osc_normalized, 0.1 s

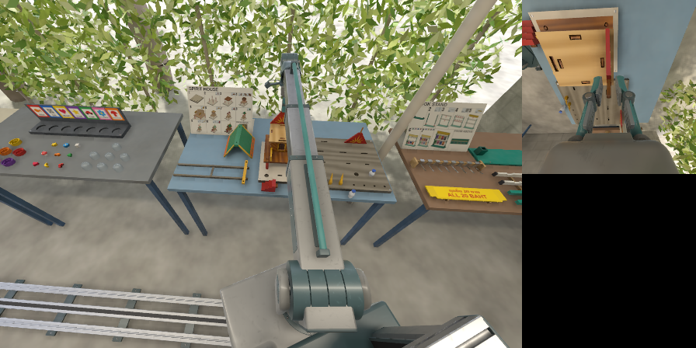R 854 -291 285, 0 0 -100, 91 -41 0, 22. Base. Camera 26 144 909, 58 -21 -79, -34 -94 0

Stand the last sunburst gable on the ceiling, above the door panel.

[-0.012, -0.043, 0.053, 0.000, 0.000, 0.000, 0.46, 0.000, 0.000, 0.000]
